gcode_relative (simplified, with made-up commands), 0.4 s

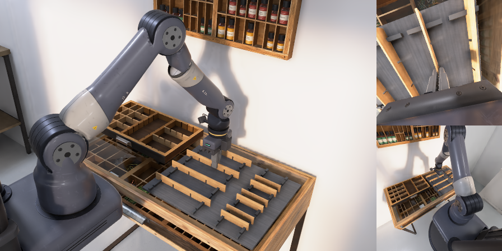R 537 -156 29, 0 0 -100, 100 0 0, 3. Base. Camera -343 -670 780, 70 50 -51, 60 -80 3

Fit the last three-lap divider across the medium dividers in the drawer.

G91 G1 X1.0 Y11.5 Z32.8 A0.0 B0.0 C-2.4 S0.1
